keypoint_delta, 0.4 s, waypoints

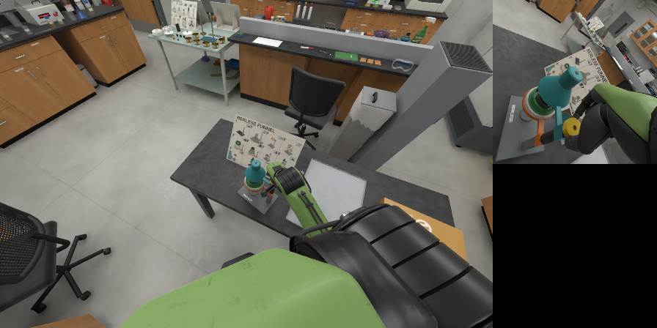R 119 622 339, 18 98 5, -26 0 97, 17, tips 14 25 124, 16 68 125, 7 45 62, -11 43 56. Base. Camera 890, 0 83 56, 100 0 0

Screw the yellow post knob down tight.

R503500502489500511499500482t506522494i503480494m500500500r500500500 B500500500
